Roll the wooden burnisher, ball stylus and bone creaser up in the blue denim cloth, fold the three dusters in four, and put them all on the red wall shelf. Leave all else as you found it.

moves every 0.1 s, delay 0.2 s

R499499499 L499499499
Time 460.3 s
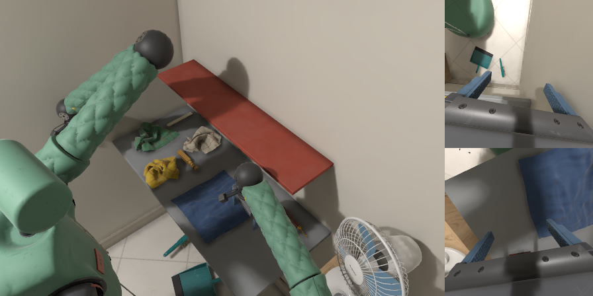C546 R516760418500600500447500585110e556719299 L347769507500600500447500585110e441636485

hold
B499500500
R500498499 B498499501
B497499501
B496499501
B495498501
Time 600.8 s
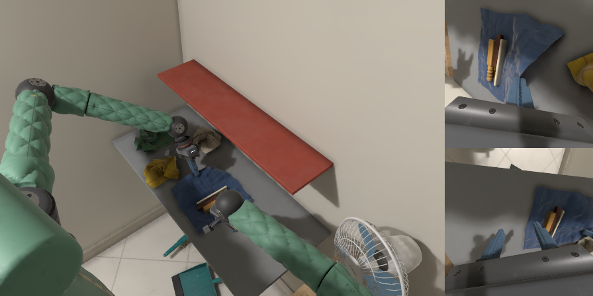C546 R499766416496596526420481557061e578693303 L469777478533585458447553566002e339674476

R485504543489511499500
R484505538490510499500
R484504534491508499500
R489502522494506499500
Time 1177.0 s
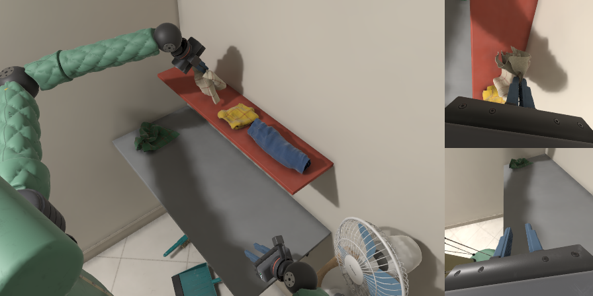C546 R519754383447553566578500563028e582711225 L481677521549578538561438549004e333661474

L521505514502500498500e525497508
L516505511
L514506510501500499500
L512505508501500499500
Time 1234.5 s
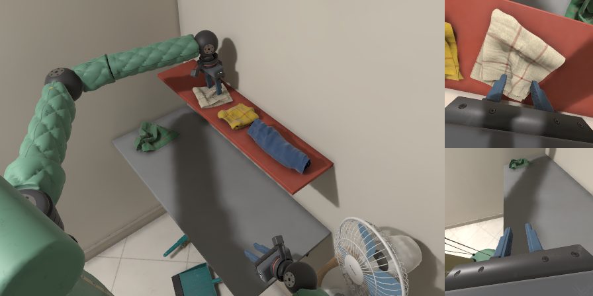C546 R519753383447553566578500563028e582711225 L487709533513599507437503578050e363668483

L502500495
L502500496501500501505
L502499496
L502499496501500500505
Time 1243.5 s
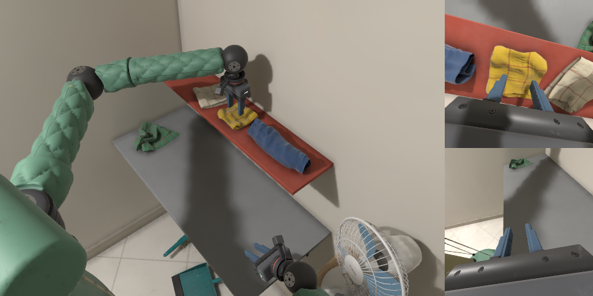C546 R519753383447553566578500563028e582711226 L506702495505600504437500578049e380668485

L454486505503500496491
L453495506503500496500
L453502507503500496497
L453506507503500496500
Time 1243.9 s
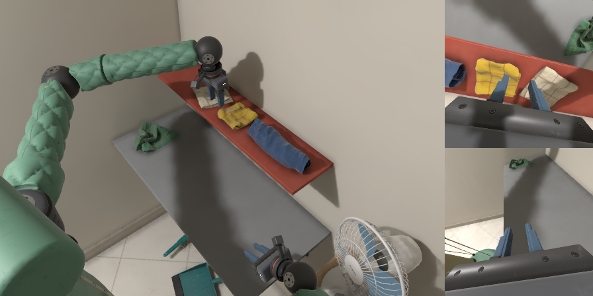C546 R519753383447553566578500563028e582711225 L488695497511599509437500578042e361666483

L453508507503500497496
L451508507503500497500
L452508507503500496497
L452508508503500496500
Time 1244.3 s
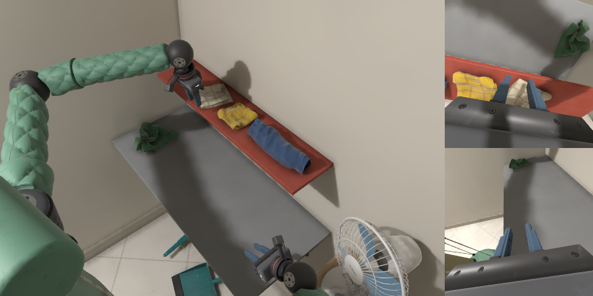C546 R519753383447553566578500563028e582711225 L468698500517598513437500578035e338667476

L452509509503500496500
L456514510503500496500
L461520512503500496500
L468529513503500497500e474499483
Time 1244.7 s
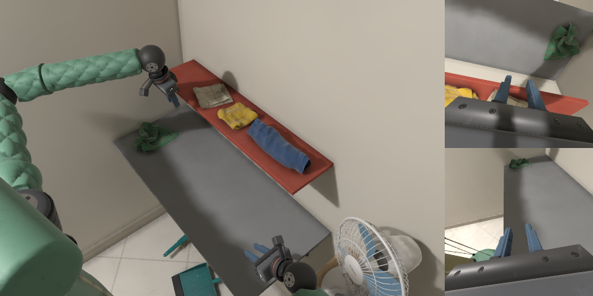C546 R519753383447553566578500563028e582711225 L448703504523596518437500578032e316665465

L474534515503500497500e481501487
L477538517503500496500e484501488
L478540517503500496500
L478540516503500497500
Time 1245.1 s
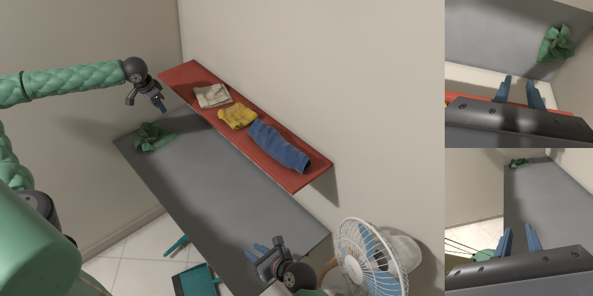C546 R519753383447553566578500563028e582711225 L435716510527594522437500578032e303664456

L479539516503499497500
L481540518503499497500
L487540520502500497500
L497539521501500498500
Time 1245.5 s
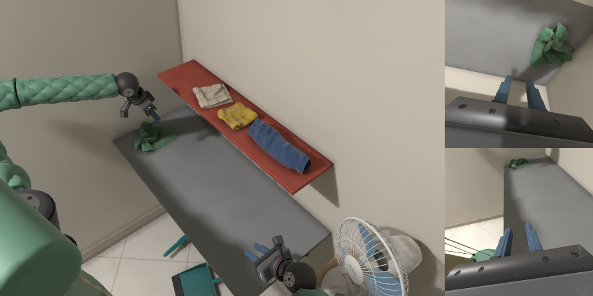C546 R519753383447553566578500563028e582711225 L426734518532591526437500578032e296663451

L505538523501500499500
L511538525
L513537525
L513534523
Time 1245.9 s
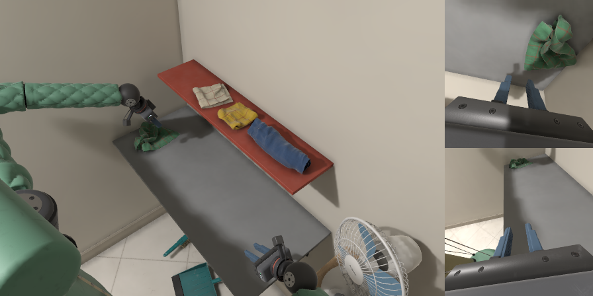C546 R519753383447553566578500563028e582711225 L425751528534590527437500578032e300663454

L511529520
L508519513
L504511507
L502503502
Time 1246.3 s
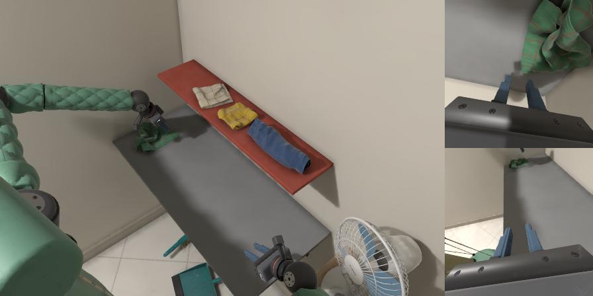C546 R519754383447553566578500563028e582711225 L430765538534590527437500578032e310668461

hold
hold
hold
L500500500
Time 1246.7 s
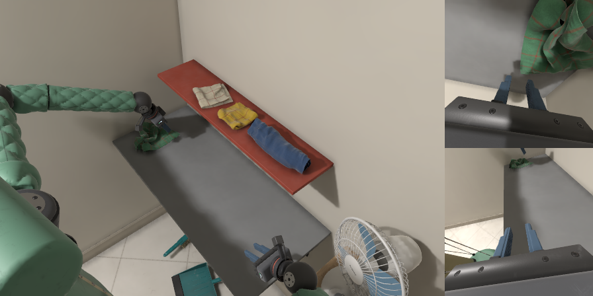C546 R519753383447553566578500563028e582711225 L431767539534590527437500578032e313669463

L502502502500499499500
L505506506500497498500
L507510509499495497500
L509515512499494497500
L510517513499494497500
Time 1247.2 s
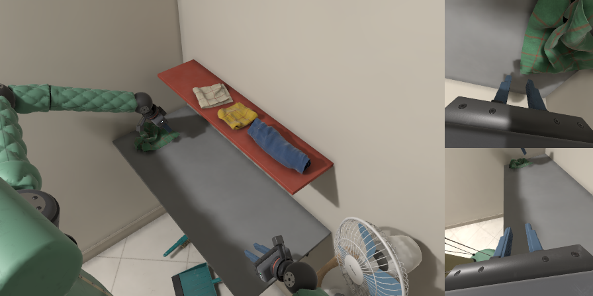C546 R519753383447553566578500563028e582711225 L432769541534590528436501577032e314670464

L510516513499494497500
L509515512499494497500
L508513510499496498500
L506512507499497499500e519507509
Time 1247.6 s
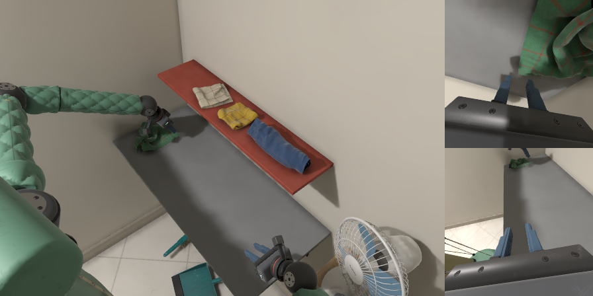C546 R519754383447553566578500563028e582711225 L436777547536589529429506571032e321673468

L505509505e519505509
L504508504
L504508503
L502507503
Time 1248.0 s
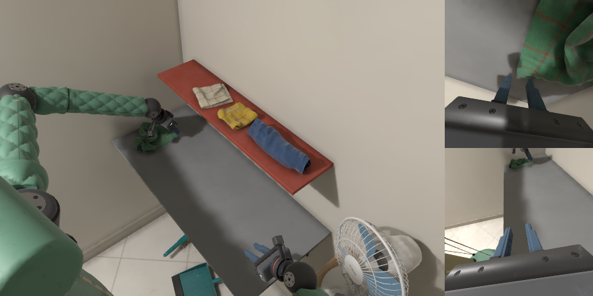C546 R519753383447553566578500563028e582711225 L439783551536588529426508567032e326675470

L502504501
L501501500
hold
hold
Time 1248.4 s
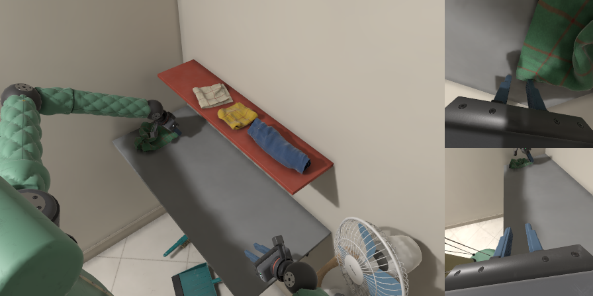C546 R519753383447553566578500563028e582711225 L441786552536588529426508567032e329676472

hold
L499499499
L499501499
L500503499
L500503498
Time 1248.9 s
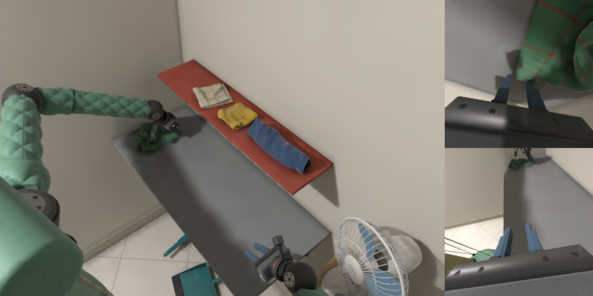C546 R519753383447553566578500563028e582711225 L441787552536588529426508567032e330677472

L500503498
L500503498
L500498498
hold
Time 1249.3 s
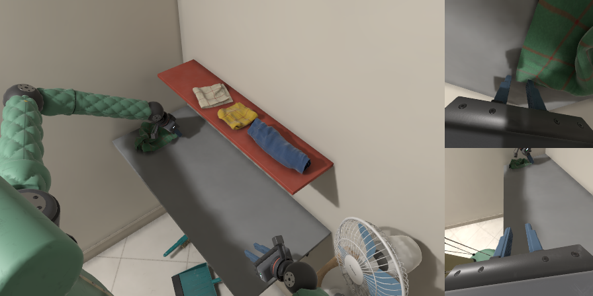C546 R519753383447553566578500563028e582711225 L441789552536588529426508567032e330677472

L500498499
hold
hold
hold
hold
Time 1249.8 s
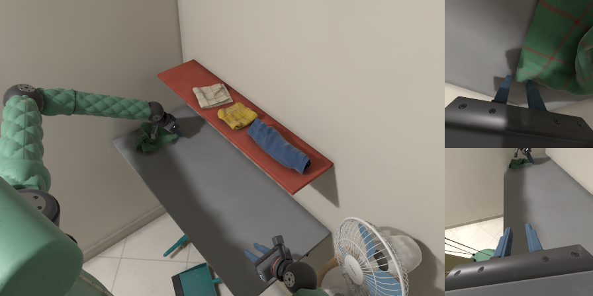C546 R519753383447553566578500563028e582711225 L441789552536588529426508567032e330677472

hold
L500499499
hold
L500499499501500499497
L500499499501500500500
L499499499502500502500
L500500499502500503500
L499499500503500503500
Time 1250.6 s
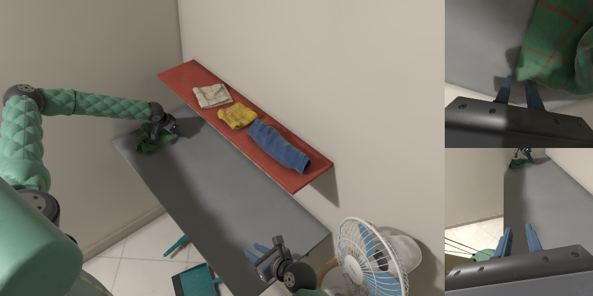C546 R519753383447553566578500563028e582711225 L441789553536588530426507567029e330677472

L499499500503500503500
L499499500503500503500
hold
hold
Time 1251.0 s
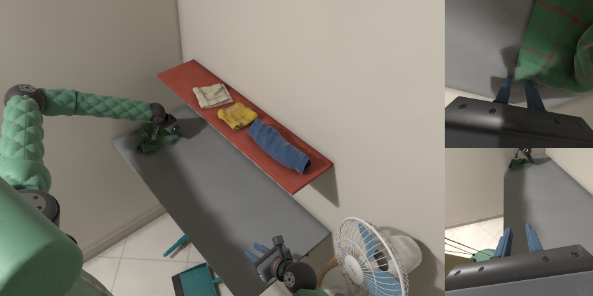C546 R519753383447553566578500563028e582711225 L441789553532588534426501567029e331678473

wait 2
L500499499
hold
L500499499500500500495
hold
L499500500501500501492
L498500500
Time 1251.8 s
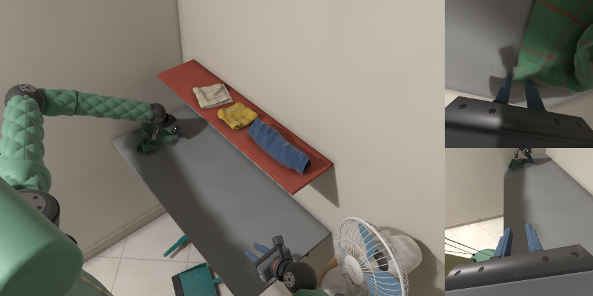C546 R519753383447553566578500563028e582711225 L441789553531588535426500567027e331678473

L498499500501500500496
L498500501
L498500501500500501496
hold
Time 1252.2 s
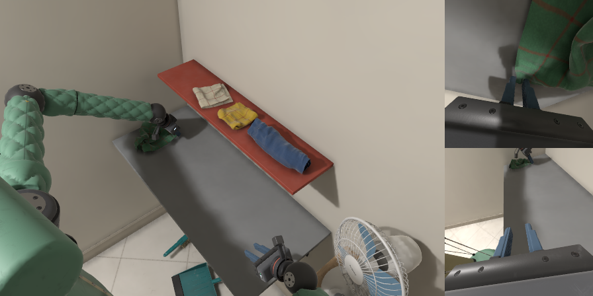C546 R519753383447553566578500563028e582711225 L440789554531588536426498567015e331678473

L498500500501500501500
L497499500501500501497
L497500501
L498500501500500500497
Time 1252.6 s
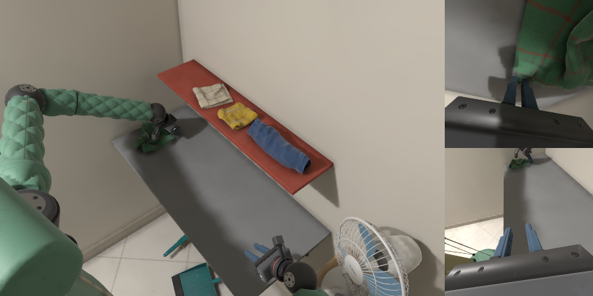C546 R519753383447553566578500563028e582711225 L440789554530588536426497567011e331678473

L498500500501500500500
L498500500501500501500
L498500501
L498500500
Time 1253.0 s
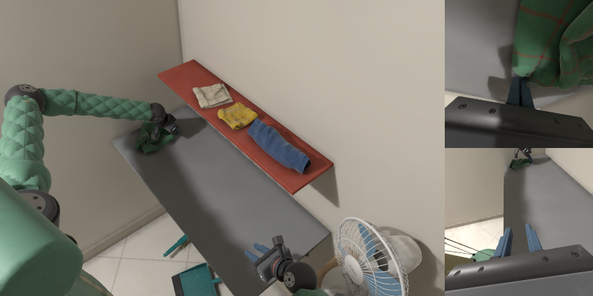C546 R519753383447553566578500563028e582711225 L439789555530588537426497567002e331678473

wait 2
L499499499
L499497498
L498492496501500500500
L498484491502499498500
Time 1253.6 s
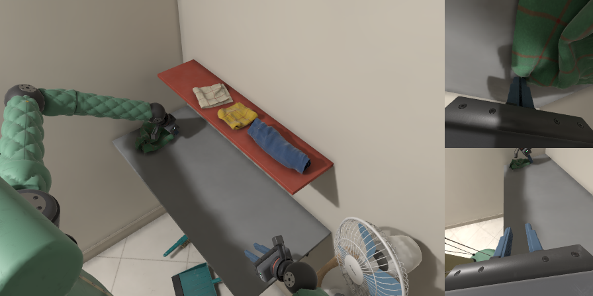C546 R519753383447553566578500563028e582711225 L438789555529588537426496567002e331678473

L498476486504499496500
L498472481506498493500
L497472477508497490500
L496474475510497488500
